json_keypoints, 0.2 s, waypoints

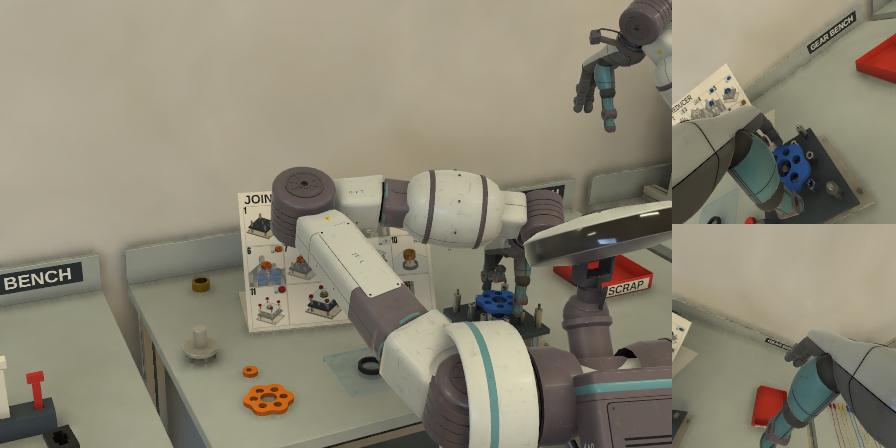R 719 -220 459, 0 0 -100, 100 0 0, 119, tips 21 -13 152, 30 130 154, 6 130 155. L 592 -9 115, 1 2 -100, -96 -29 -2, 61, tips 21 -1 153, 22 -111 155, 9 -55 83. Base. Camera -960 575 959, 91 -14 -39, -14 -99 2
{"right": {"points": [718.8, -219.7, 579.2, 649.8, -220.0, 459.0, 788.8, -219.9, 459.5], "thumb": [21.3, -13.5, 151.9], "index": [30.0, 129.6, 153.6], "middle": [5.7, 130.2, 154.5]}, "left": {"points": [590.4, -12.3, 234.9, 552.8, -20.9, 114.2, 630.7, 2.3, 115.7], "thumb": [21.2, -1.2, 152.8], "index": [21.5, -110.8, 154.6], "middle": [8.6, -55.1, 82.6]}, "base": [0.0, 0.0, 0.000]}

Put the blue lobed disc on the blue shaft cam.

{"right": {"points": [719.3, -220.8, 578.8, 650.2, -221.0, 458.6, 789.2, -221.0, 459.1]}, "left": {"points": [593.6, -17.4, 232.4, 563.1, -20.4, 111.8, 626.7, -1.7, 113.4], "thumb": [21.1, -8.0, 153.8], "index": [21.1, -104.4, 155.5], "middle": [8.6, -55.0, 82.0]}, "base": [-0.1, 0.2, 0.000]}
